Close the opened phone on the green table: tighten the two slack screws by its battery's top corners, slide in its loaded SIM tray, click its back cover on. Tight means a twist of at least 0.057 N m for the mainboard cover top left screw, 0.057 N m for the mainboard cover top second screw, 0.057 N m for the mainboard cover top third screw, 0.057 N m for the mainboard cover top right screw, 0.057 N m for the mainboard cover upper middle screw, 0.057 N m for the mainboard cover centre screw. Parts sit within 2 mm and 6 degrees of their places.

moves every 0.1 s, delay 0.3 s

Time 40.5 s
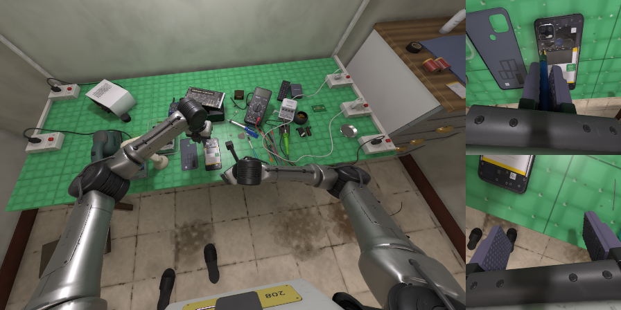C566 R500657300474590534579500561094e593628280 L467649331500600501597500475013e410608273

L500508496498559501500
L500508496498558500500
L500508496499558500500
L500508496499558500500
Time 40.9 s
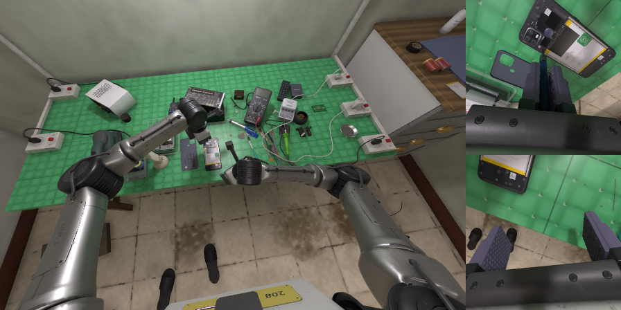C566 R500656300474590534579500561094e593627280 L467649331500600501542501409013e408603274

L500508497499558501500
L500508497500558501500e499493502
L500508497500559500500e499491503
L500508497499559500500
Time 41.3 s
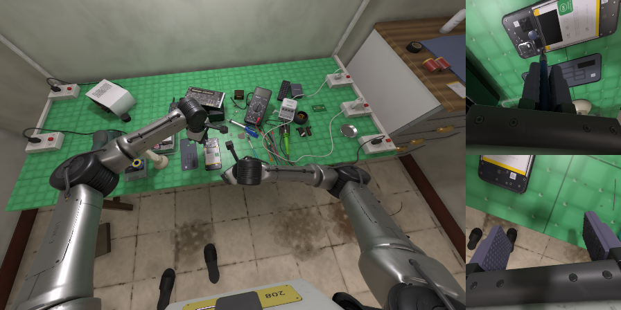C566 R500656300474590534579500561094e593627280 L467649331500600500457500410013e407599275

L500508497499558501500
L500508497500545501500
L500508497500522500500
hold
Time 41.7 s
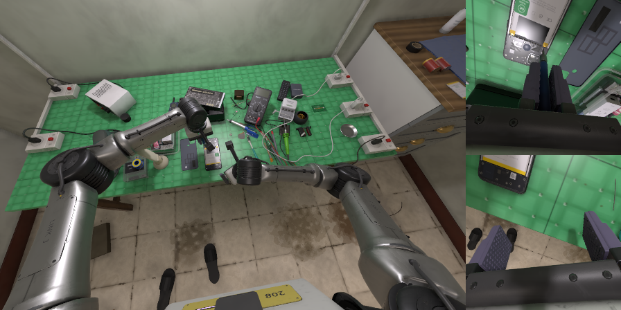C566 R500656300474590534579500561094e593627280 L467649331500600500403500476013e407594277

hold
L500508497499500500510
L500508497499500500504
L500507497499496501500
L500505498499475501500
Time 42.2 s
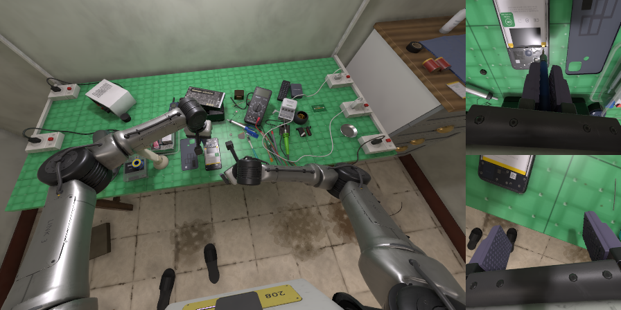C566 R500656300474590534579500561094e593627280 L467649331500600501400500507013e406593277

L500503499499453500500
L500502500500443500500
L500502499500441500500e501507498
L501502499500440500500
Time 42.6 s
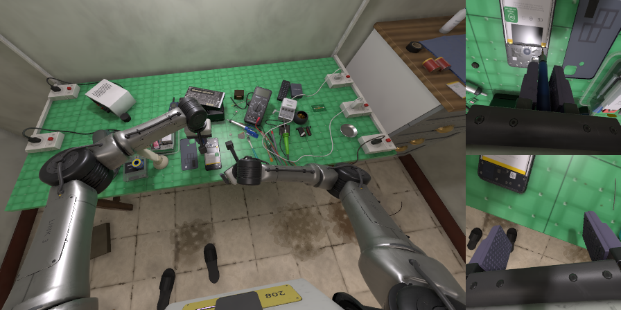C566 R500656300474591534579500561094e592627280 L467649331500600500402500482017e406594277

L500503500500440500500
L500503500500440500500
L501503499500441500500
L501502499500441500500e502508498
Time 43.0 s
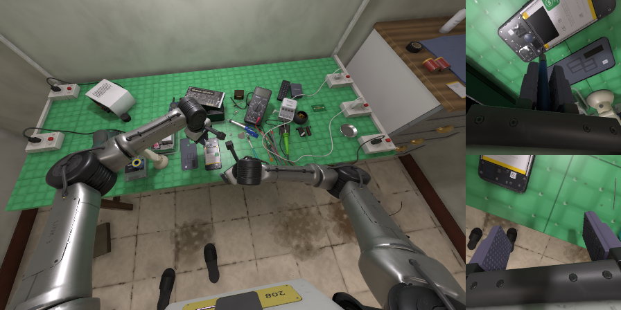C566 R500656300474590534579500561094e592627280 L467649331500600500451500413017e407597276

L500502499499440500500
L499503499499440500500
L500503499500441500500
L501502499500441500500
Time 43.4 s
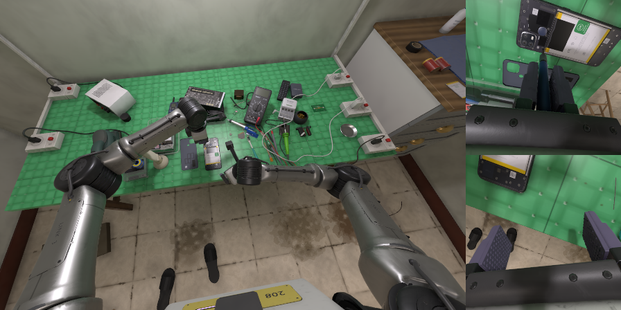C566 R500656300474591534579500561094e592627280 L467649331500600500536500407017e408601275

L501502499500440500500e504511497
L500502499500440500500
L500502499500441500500
L500503499500441500500
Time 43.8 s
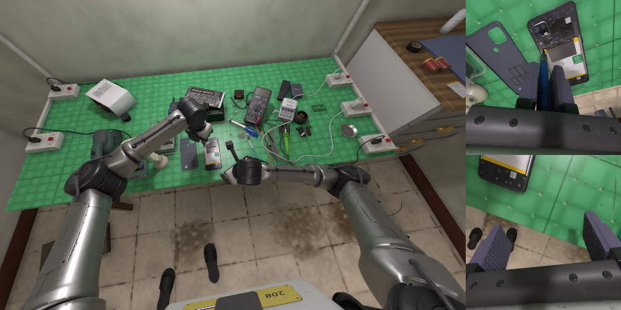C566 R500656300474591534579500561094e592627280 L467649331500600500595500468017e409606274

L501502500500440500500
L500502500499440500500e507512496
L500502499500441500500
L500502499500441500500
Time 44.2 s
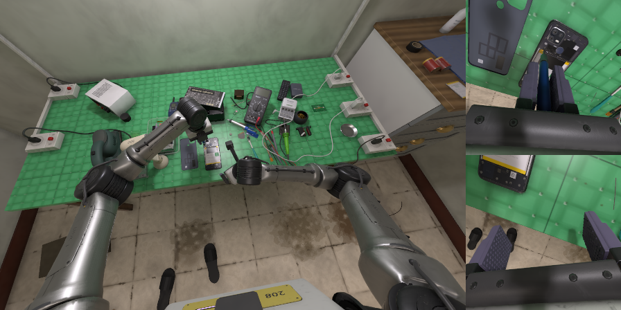C566 R500656300474591534579500561094e592627280 L467649331500600501585500553017e411611272

L500502499500444500494
L500502499500465500500
L500502500500487500500
L500502500
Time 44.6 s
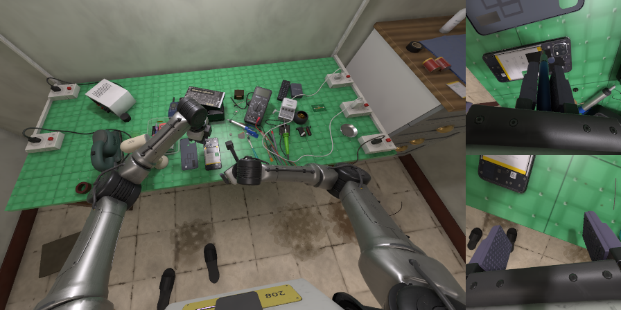C566 R500656300474591534579500561094e592627280 L467649331500600500514500599017e414617270

hold
L500502499500500500496
hold
L500502499500499500496
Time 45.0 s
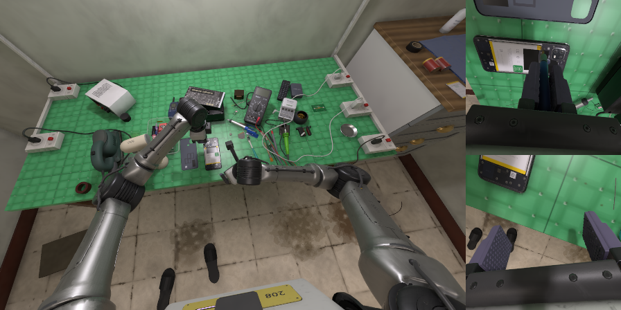C566 R500656300474591534579500561094e592627280 L467649331500600500493500600013e416619269

L500502499500499500504
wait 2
L500500500
L500499500500500500500
L500498500
L500497500
L500497502
L501499502
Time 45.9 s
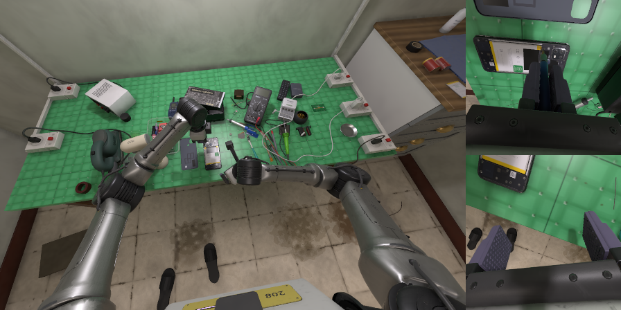C566 R500656300474591534579500561094e592627280 L467649331500600501493499600013e416619269

L501501501499499500500
L501502500
L500502500500500500500
L500502500e498498501
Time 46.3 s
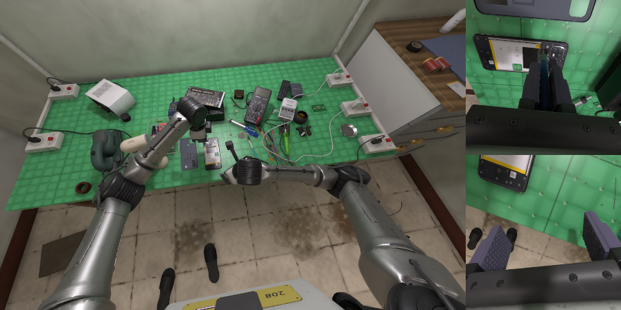C566 R500656300474591534579500561094e592627280 L467648332500600501493499600013e417619269

L500502500
L500502499
hold
hold
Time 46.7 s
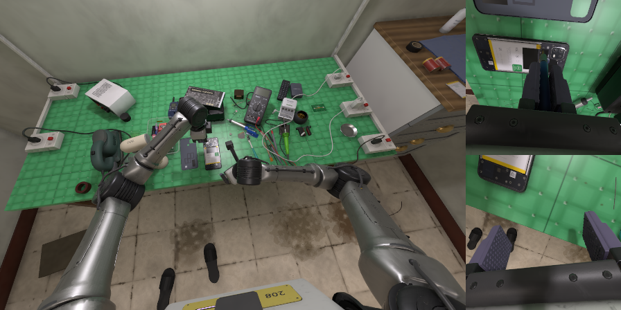C566 R500656300474591534579500561094e592627280 L467649332500600500493500600013e417618270

hold
hold
L500502500500524500500
L500502500500549500500
L500502499500558500500
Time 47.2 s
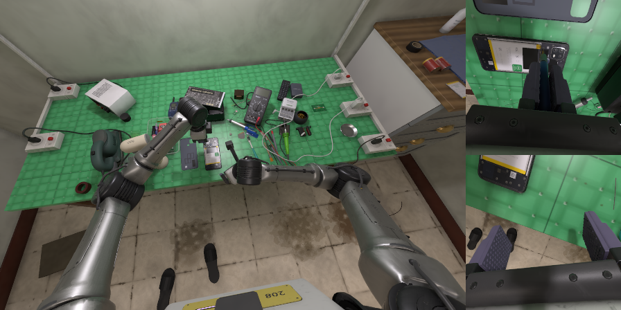C566 R500656300474591534579500561094e592627280 L467649332500600500493500600013e416618270

L500503498500558500500e491485505
L500504498500558501500
L499505498499558501500
L500506497499558500500
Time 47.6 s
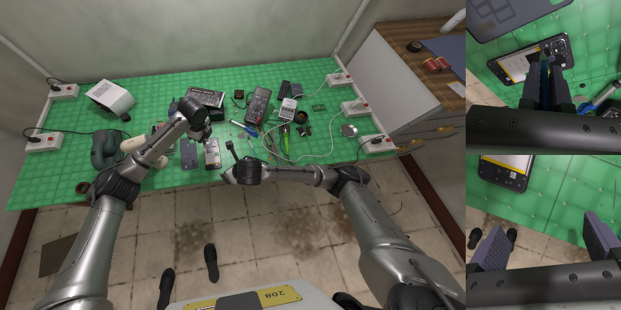C566 R500656300474590534579500561094e592627280 L467649332500600501548499587013e414615271

L500507497499558500500
L500507496500559500500
L500508496500559500500
L500508497499558501500e497489504
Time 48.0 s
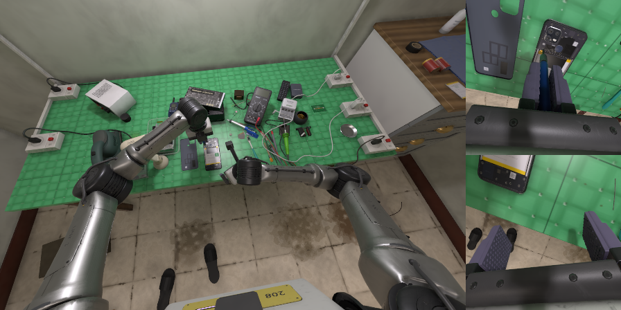C566 R500657300474590534579500561094e593628280 L467649332500600500598500519013e411609272

L500508497499558501500e497488504
L500508497499559501500
L500508497500559501500
L500508497500558500500
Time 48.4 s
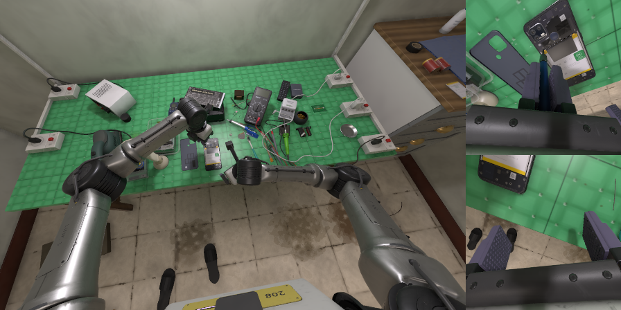C566 R500657300474590534579500561094e593628280 L467649331501600501577500436013e409604274

L499508497499558500500
L499508497499559501500
L500508497500559501500
L500508497500558500500e498492502
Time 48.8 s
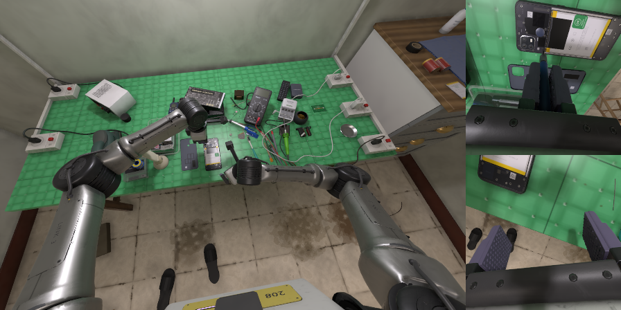C566 R500657300474590534579500561094e593628280 L467649331500600501499501400013e407600275

L500508497500558500500
L500508497499559501500
L500508497500555501500
L500508497500534500500
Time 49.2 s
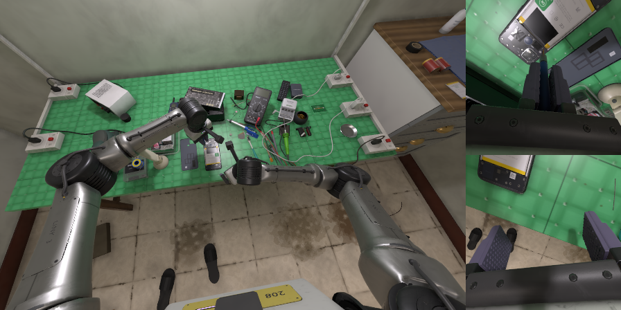C566 R500656300474590534579500561094e593627280 L467649331500600500422501437013e407596276

L500508497499512500500
hold
hold
L500505498
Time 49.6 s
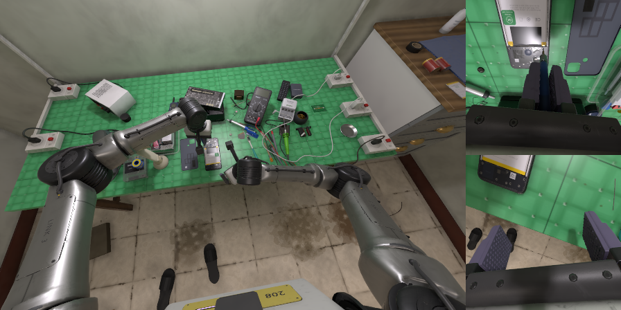C566 R500656300474590534579500561094e593627280 L467649331500600501400500505013e406593277

L500502499500500500500
L500500499
L500498500
L500495500
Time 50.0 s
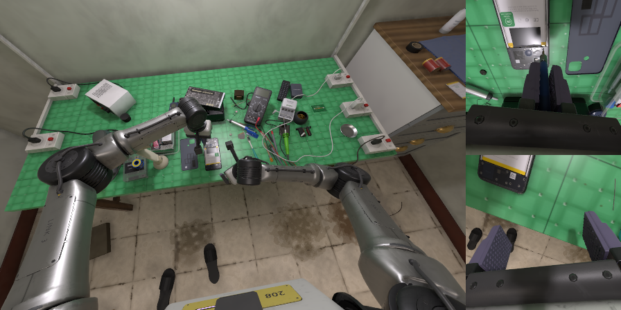C566 R500656300474590534579500561094e592627280 L467649331500600500400500507013e406593277

L501493501500497500500
L502496501500481500500
L504499501500464500500
L506500501500452500500e505504501
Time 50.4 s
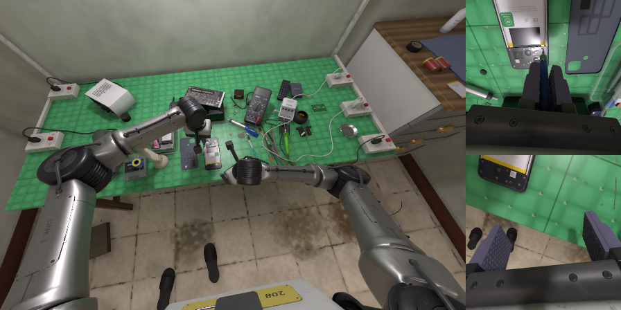C566 R500656299474591534579500561094e592627280 L467648331500600500400500507013e406592277

L506500501500445500500e505504501
L506500501500443500500e506506501
L506500501500442500500e506508500
L507500501500442500500e507509500
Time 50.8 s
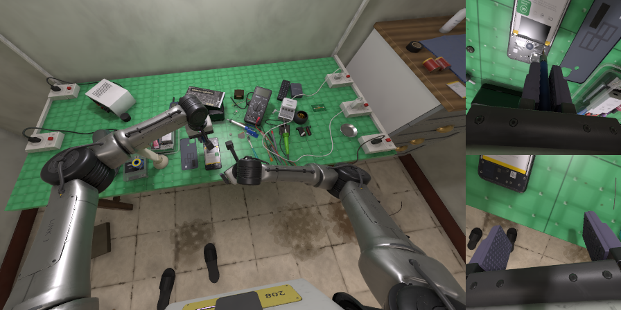C566 R500656300474591534579500561094e592627280 L468647332500600500408500460013e408594278

L506501501500442500500e507509500
L506501501500442500500e507508500
L506500501500442500500e507509500
L507500501500442500500e508510500
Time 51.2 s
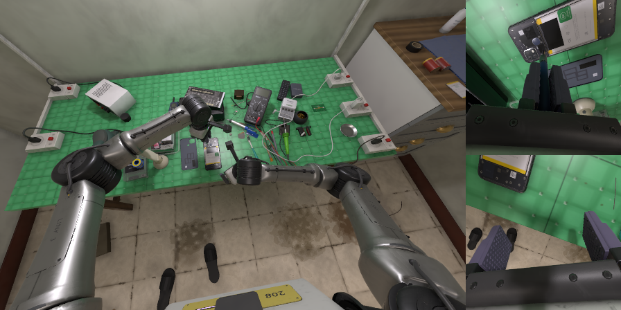C566 R500656300474591534579500561094e592627280 L471647332500600500471500404013e410597278

L506500501500442499500e508510500
L506501501500442499500e508510499
L506501501500442500500
L506500501500442500500
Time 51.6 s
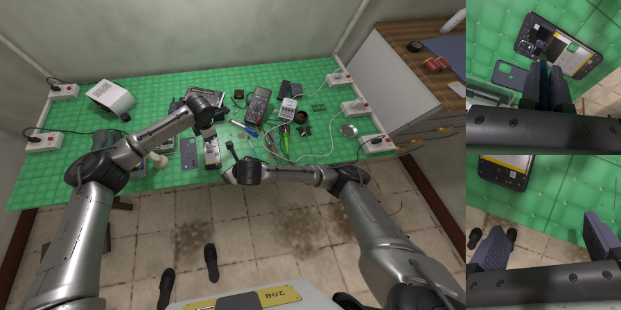C566 R500656299474591534579500561094e592627280 L474647333500600500556500417013e413601278

L506500501500442500500
L507501501500442500500
L507500501500442500500e510510499
L506500501500442500500e510510498
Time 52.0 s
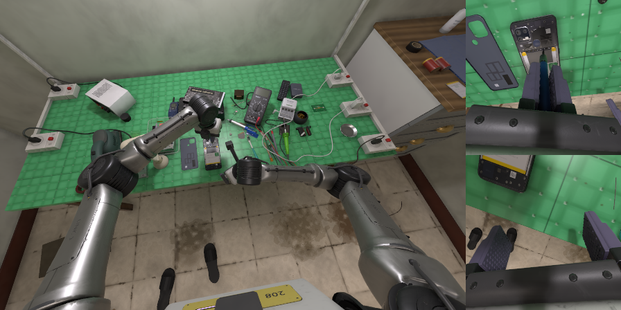C566 R500656300474591534579500561094e592627280 L476647333500600500600500490013e417606277

L505500501500443500500e511511497
L505501501500449500500e511511497
L505501501500459500500e509509498
L503500500500475500500
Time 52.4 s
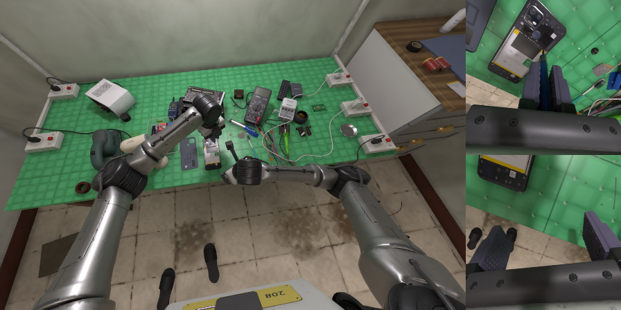C566 R500656300474591534579500561094e592627280 L479647334500600500571500570013e422610276

L501499500500489500500
hold
hold
hold
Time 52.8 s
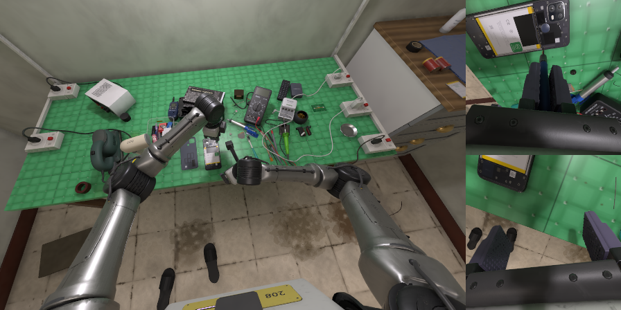C566 R500656299474591534579500561094e592627280 L481648334500600500518500598013e426614275

L500501501
L501501501
L501501501
L500502500
L500503500
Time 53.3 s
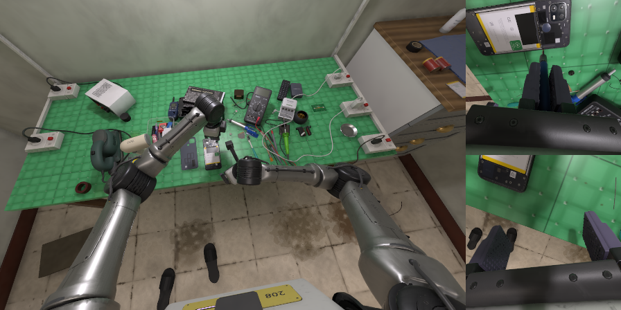C566 R500656300474591534579500561094e592627280 L481648334500600500515500599013e426614275

hold
L500502499
L499502499
hold
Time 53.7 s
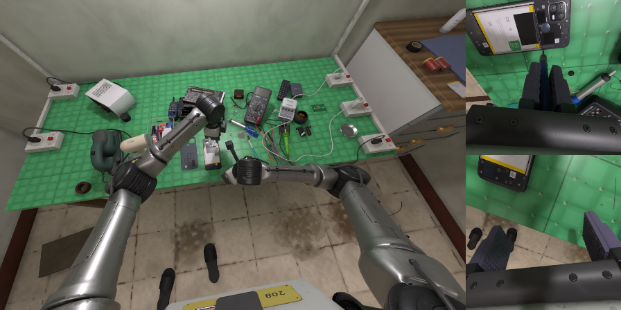C566 R500656300474591534579500561094e592627280 L481648334500600500515500599013e426615275

hold
hold
hold
L500502499500524501507
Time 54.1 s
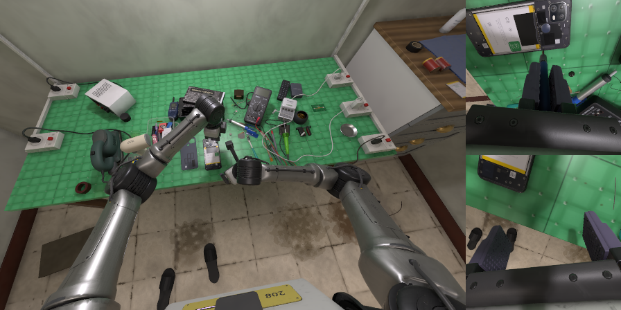C566 R500656300474591534579500561094e592627280 L481649334500600500515500599013e426615275

L500502499500548501500
L499502499500558500500
L499502499500559500500e491486505
L499502500500558500500
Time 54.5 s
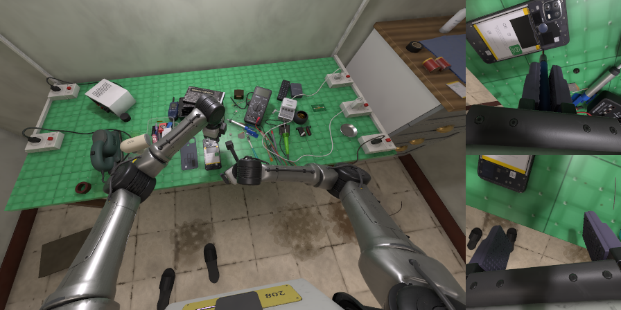C566 R500656300474591534579500561094e592627280 L481649334500600500539500592013e426614275

L499502500500558500500
L500502500500559500500
L500502500500559500500
L500502499500559500500e496487504
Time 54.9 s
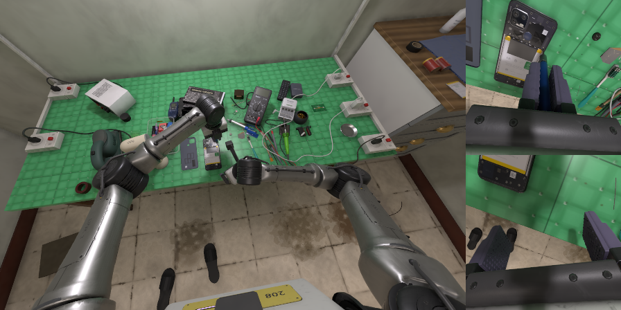C566 R500656300474591534579500561094e592627280 L481649334500600500596500529013e422609277

L500502499500559500500
L500502500500559500500
L500502499500559500500
L500502499500558500500
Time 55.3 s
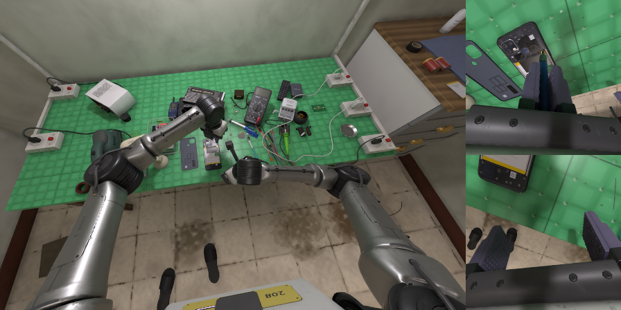C566 R500656300474590534579500561094e592628280 L481649334500600500583500444013e421604279

L500502499500558500500
L500502499500559500500e498488504
L500502499500559500500
L500502499500559500500
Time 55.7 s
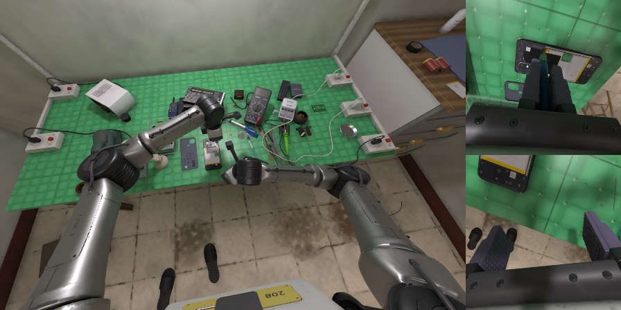C566 R500657300474591534579500561094e593628280 L481649334500600500510500401013e420600280

L500502499500559500500
L500502499500558500500
L500502499500558500500
L500502499500559500500
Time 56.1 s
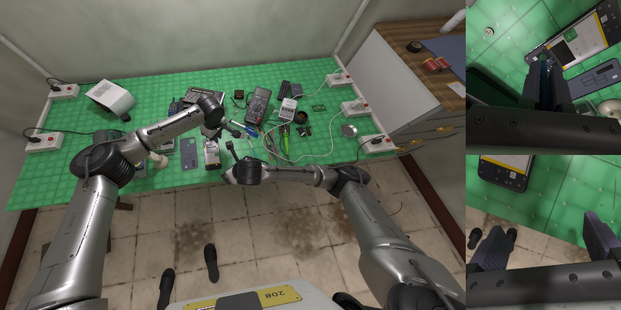C566 R500656300474591534579500561094e592627280 L481649334500600500429500429013e419596281

L500502499500555500500e499491502
L500502499500534500500
L500502499499512500500
hold
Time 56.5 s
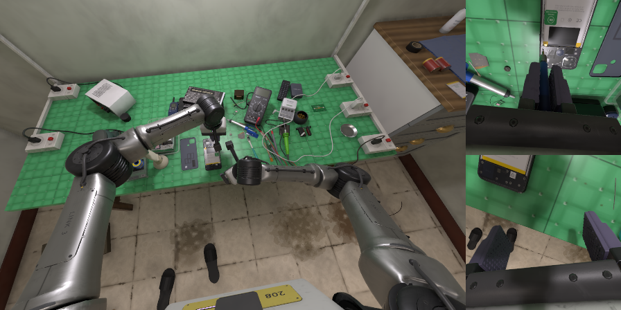C566 R500656300474591534579500561094e592627280 L481649334500600500400500508013e419593282

hold
L500502499500500500500
hold
hold
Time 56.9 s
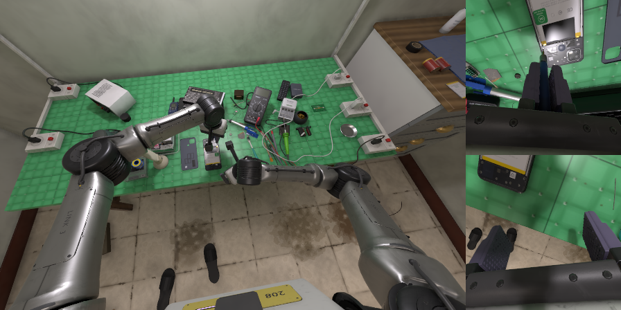C566 R500656300474591534579500561094e592627280 L481649334500600500404500528013e419591283

hold
hold
hold
hold
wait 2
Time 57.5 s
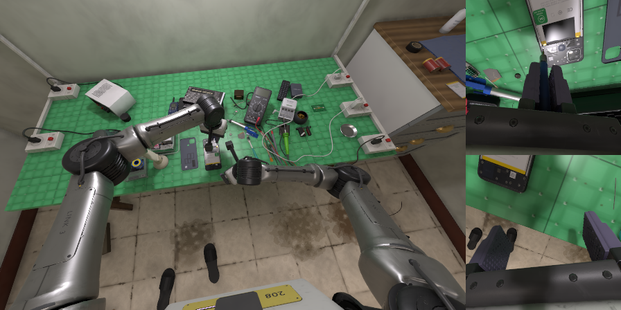C566 R500656300474591534579500561094e592627280 L481649334500600500404500528013e419591283

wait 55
L500502499500500500510
L500502499500500500504
L500502499500499500500
L500502499499482500500
L500502499499459500500
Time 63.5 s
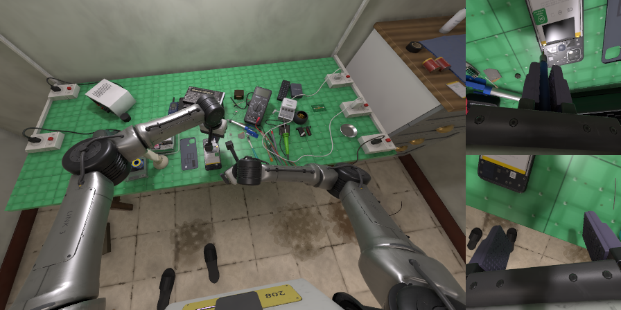C566 R500656300474591534579500561094e592627280 L481649334500600500404500528013e419591283

L500502499500445500497
L499502499500441500500
L499502500500441500500
L500502500500441500500e502506499
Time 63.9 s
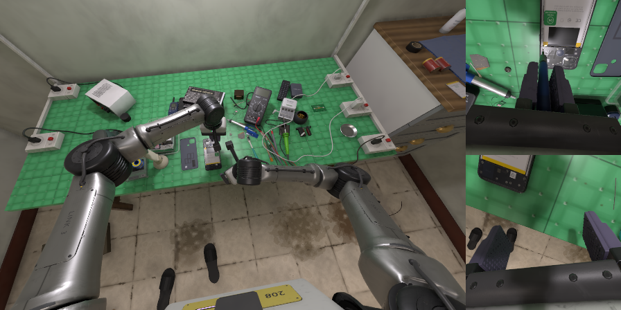C566 R500656300474591534579500561094e592627280 L481649334500600500401500489017e419592282

L501502499500441500500
L500502499500441500497
L500502499499441500500
L500502499499441500500
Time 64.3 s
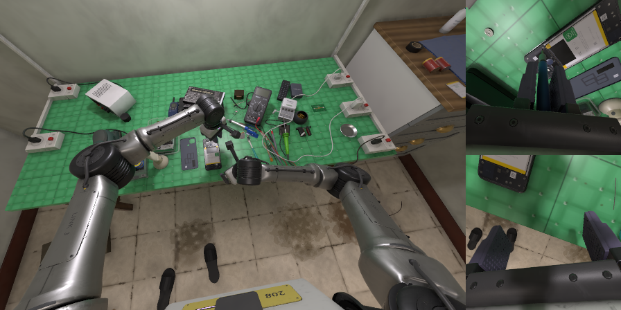C566 R500656300474591534579500561094e592628280 L481649334500600500445500416019e419596281

L500503500500441500500e502508498
L500502500500441500500
L500502499500441500500
L501502499500441500500
